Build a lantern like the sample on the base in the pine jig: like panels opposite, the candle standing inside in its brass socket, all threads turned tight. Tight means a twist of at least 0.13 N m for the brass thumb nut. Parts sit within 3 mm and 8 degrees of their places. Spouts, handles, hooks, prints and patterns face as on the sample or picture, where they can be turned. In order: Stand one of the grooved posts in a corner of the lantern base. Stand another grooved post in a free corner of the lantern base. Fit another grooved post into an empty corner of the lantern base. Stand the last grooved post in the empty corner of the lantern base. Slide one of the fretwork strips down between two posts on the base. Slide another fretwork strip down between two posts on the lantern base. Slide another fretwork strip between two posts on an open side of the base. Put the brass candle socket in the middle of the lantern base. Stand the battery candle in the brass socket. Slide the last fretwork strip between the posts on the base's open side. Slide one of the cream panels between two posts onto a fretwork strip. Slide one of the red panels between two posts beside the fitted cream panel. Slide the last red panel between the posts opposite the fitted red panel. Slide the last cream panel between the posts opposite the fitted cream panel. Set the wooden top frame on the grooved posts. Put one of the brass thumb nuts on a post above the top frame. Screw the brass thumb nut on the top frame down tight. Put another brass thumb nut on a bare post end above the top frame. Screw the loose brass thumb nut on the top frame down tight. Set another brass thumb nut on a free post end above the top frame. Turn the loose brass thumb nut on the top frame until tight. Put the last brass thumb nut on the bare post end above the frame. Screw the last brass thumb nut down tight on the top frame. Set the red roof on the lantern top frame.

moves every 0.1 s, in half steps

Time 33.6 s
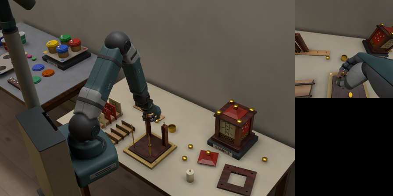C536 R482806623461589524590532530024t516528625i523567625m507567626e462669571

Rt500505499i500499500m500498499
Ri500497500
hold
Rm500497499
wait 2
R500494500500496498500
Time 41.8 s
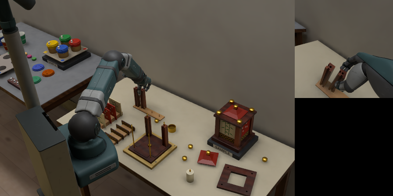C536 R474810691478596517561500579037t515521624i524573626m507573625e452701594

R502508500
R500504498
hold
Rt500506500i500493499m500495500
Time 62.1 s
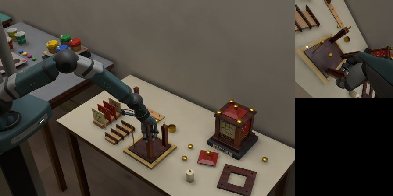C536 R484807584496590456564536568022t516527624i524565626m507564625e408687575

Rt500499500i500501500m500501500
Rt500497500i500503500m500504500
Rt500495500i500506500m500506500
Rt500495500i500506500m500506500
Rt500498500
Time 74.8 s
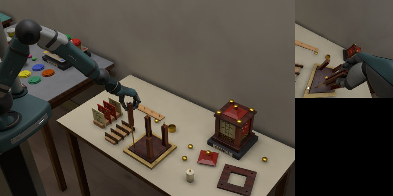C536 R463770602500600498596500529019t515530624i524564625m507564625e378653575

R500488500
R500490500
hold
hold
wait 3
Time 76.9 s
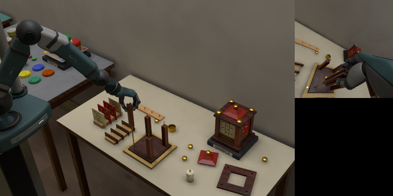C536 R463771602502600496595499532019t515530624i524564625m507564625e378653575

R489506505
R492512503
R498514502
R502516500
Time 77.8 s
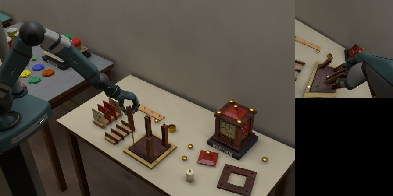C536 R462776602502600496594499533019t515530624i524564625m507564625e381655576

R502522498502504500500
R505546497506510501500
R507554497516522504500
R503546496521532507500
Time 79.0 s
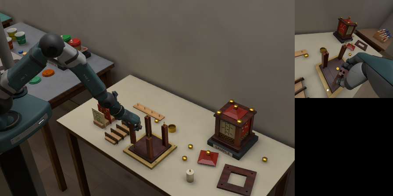C536 R463801602491593537593521470020t515530625i524564625m507565625e397671578

R501536496516536516500
R498524498508524511500
R498516498
R498512500502504502500t501503499
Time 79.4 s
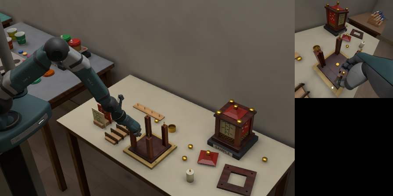C536 R463807601491588546584532455021t515529625i524564625m506566625e400675578

R500508500t500501500i500499500m500499500
Rt500499500i500501500m500501500
Rt500497500i500504500m500503500
Rt500496500i500506500m500506500
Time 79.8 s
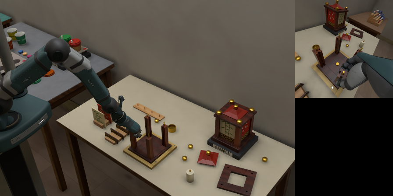C536 R463808601491588546583532455024t515527625i524565625m506567625e400676578

Rt500490500i500509500m500510500
Rt501493500m500506501
hold
hold
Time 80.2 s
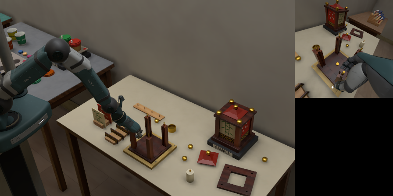C536 R463808601491588546583532455040t515519625i524574625m506575626e400676578

hold
R500500500498498498500
R500496500495486493500
R500492502490474488500
R501488504483460481500
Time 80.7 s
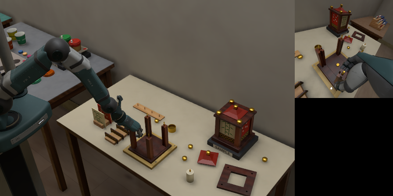C536 R463807601491590542589526462040t515519625i524574625m506575626e400675578

R499488506477450478500
R499490506473448478500
R499494506473448480500
R499496508470448482500
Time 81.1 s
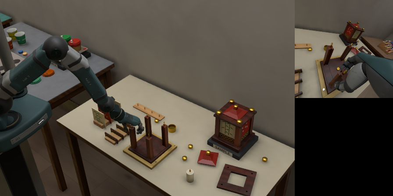C536 R463806602493597524599510490040t515519625i524574625m506575626e399674579

R499498508468446483500
R497500508468448487500
R497500508469452489500
R497500508475460492500
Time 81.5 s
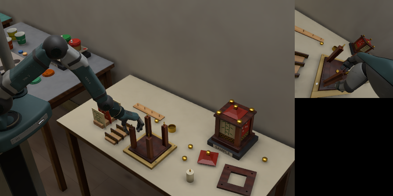C536 R463805602499600499596501527040t515519625i524574625m506575626e398674581

R497500506479466495500
R497500504476464499500
R499500506470456498500
R497502508466448499500
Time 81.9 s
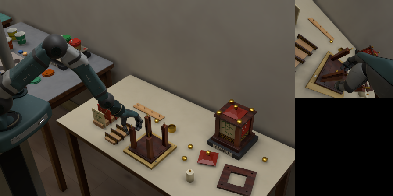C536 R463805602507597479583507556040t515519625i524574625m506575626e398674582

R497502508465446503500
R497502506467448505500
R497502504469450508500
R497500504477462507500
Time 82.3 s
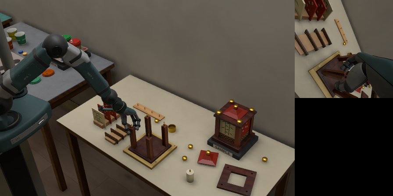C536 R463806603516590460555526579040t515519625i524574625m506575626e398674585

R498500502485474506500t500508500i500494500m500493500
Rt500514500i500488500m500487500
R498500500498496502500i500488500m500487500
R500500500t500504499i500498500m500498499
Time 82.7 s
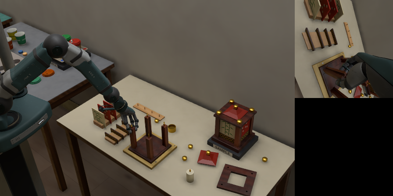C536 R462806603518588455545533583023t515528625i524566626m506566626e398675585

Rt500503498i499500499m500501498
Rm500501499
hold
Ri500499500
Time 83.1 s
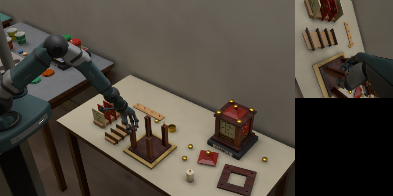C536 R462806603518588455545533583023t515528624i523567625m506566625e398675585

Rt500503500m500499500
hold
hold
R500494500502504498500
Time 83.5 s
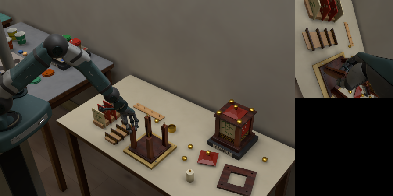C536 R462806603518588455545533583023t515528625i523567625m506565625e398675585

R500490498507512497500
R501492496515528494500
R501496496525540494500t500504499i500498500m500499500
R503498496529548494500
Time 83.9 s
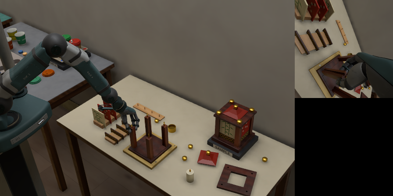C536 R462804603514591462560522577022t515529624i524566625m506565625e397673584

R503498494531550494500m500498499
R503498494533550497500
R501500494533548499500
R501500494526540502500
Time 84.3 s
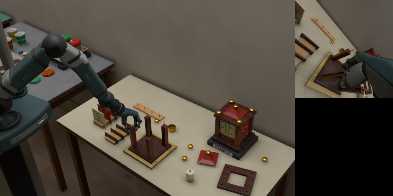C536 R463804603507597478582507556020t515529624i524565626m506565625e397673582

R501500494522534503500
R501500496522534503500
R501500494525538506500
R501500494527544508500
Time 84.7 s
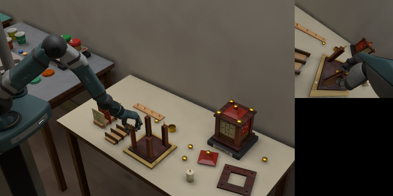C536 R462804602500600498596501529020t515530624i524565626m506565625e398673581

R501500492531546511500
R501500492530548514500
R501502494530550516500
R501502494528550518500
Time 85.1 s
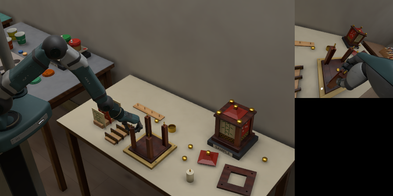C536 R463805602494598521600508495020t515529624i524565626m506564625e398673579

R501502494525550520500
R501500494523548522500
R499500494521546521500
R499502496516536516500
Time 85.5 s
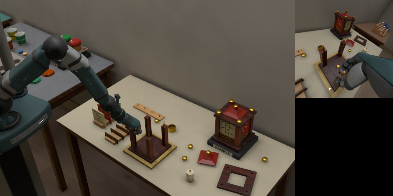C536 R462805601491591541590526464021t515529624i524565626m506565625e399673578

R500502498510524512500
R500504500
R498508500t500503499m500499500
R498508500500500500500t500501500
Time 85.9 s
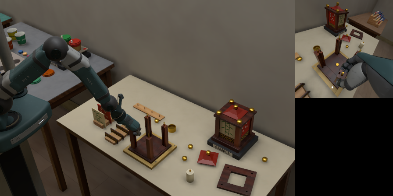C536 R463805601491588546584532455022t515528624i524565626m506565624e399674578

Rt500499500i500501500m500501500
Rt500497500i500504500m500503500
Rt500495500i500506500m500506500
R500500502t500492500i500509500m500510501
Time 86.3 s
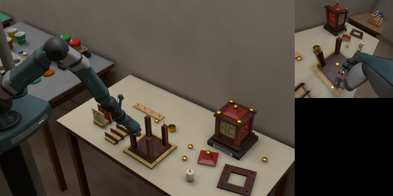C536 R462806601491588546584532455026t515526625i524567626m506567625e399674578

Rt500494500i500506500m500507501
hold
hold
hold
R500498500500498500500
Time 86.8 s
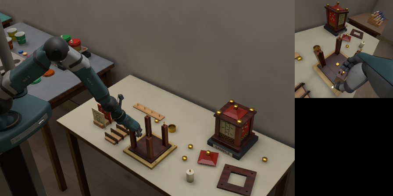C536 R462806601491588546584532456040t515519624i524574626m506575625e399674578

R502498500495488493500
R502498502490474486500
R499498504483460481500
R499496506477450478500
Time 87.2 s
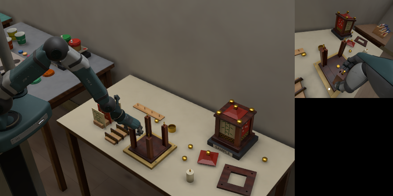C536 R463806602491592538593522469040t515519624i524574626m506575625e399674578

R499496506473448478500
R499496508473448480500
R499498508470448482500
R499498508468446483500
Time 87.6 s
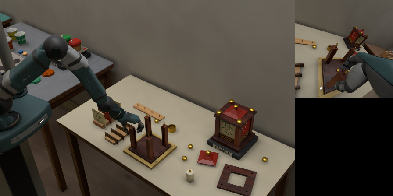C536 R463805602495599515600504504040t515519625i524574626m506575625e399674580

R497500508468448487500
R497500508469450489500
R497500506475460492500
R499500504479468495500
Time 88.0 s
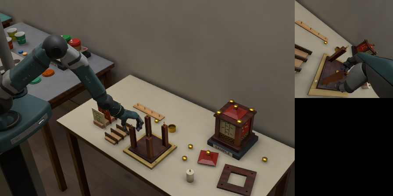C536 R463805602502600492592501538040t515519625i524574626m506575625e398674581

R499500506476464499500
R497502508470456500500
R495502507466450499500
R495502505465446501500
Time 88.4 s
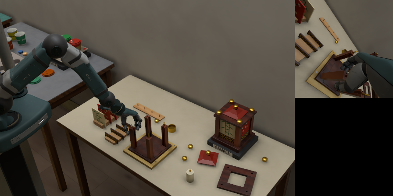C536 R462806603509596473576511564040t515519625i524574626m506575625e398674583

R497500504467448505500
R497502504469450508500
R499502504477460507500
R497500504485474506500t500507500i500494500m500494500
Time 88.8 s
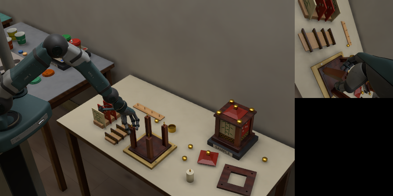C536 R462806603518589457549530582040t515519625i524574626m506575625e398675585

R498500502493488503500t500513500i500487500m500488500
Rt500513500i500487500m500488500
Rt500504499i500498499m500498499
Rt501503499i500500499m500501499
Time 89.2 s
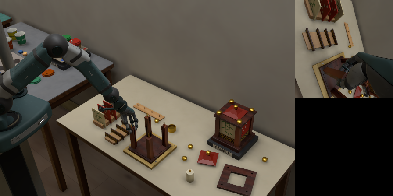C536 R462806603519588455545533583023t514527625i524566626m506565625e398675586

Rm500502499
hold
hold
R500494500502504498500
R500488500507510497500
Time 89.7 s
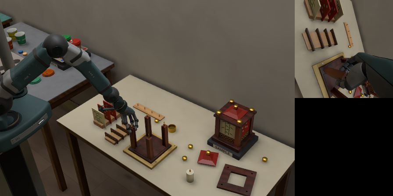C536 R462805603519588456546532583023t515528625i524566625m506566625e397675585

R500490500513520494500
R500494498518526490500t500504499i499498500m500499500
R503498496516526498500
R504498499511524506500
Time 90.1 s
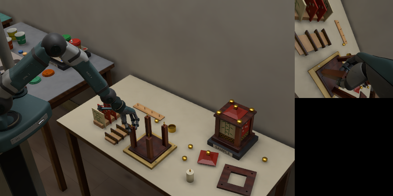C536 R462804603517591462559522578022t515528624i524566626m506566625e397673584

R504500499506520511500i500498499m500499500
R504500501504516513500
R502500500503510510500
hold
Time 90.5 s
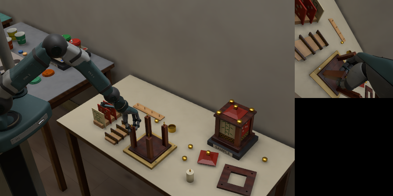C536 R462804603503594465567524570021t515528624i524565625m506565625e397674584

hold
R500498500
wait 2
R498502500495494505500
R498506500493488509500
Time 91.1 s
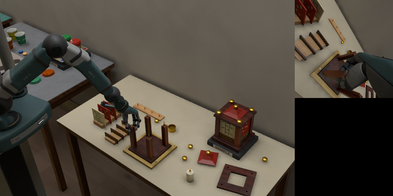C536 R462804603502593464566526571021t515528624i524565625m506565625e398674584

R498506500495494507500
R498506500499504504500
R498504500504508503500
R500504500502508502500
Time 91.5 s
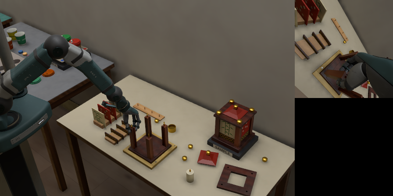C536 R462805603499593463565529570021t514528624i524565625m506565625e398675584

R500504500500500500500
R500506500496492499500
R498504500496492499500
R498502500498496500500
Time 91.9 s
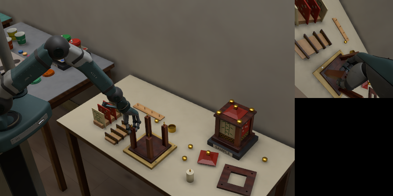C536 R462806603500592461563530572021t514528624i524565625m506565625e399676585

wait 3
Rt501502500i500499500
Rt501500500i500500501
Rt500498500i500502500m500502500
Rt500496500i500504500m500505500
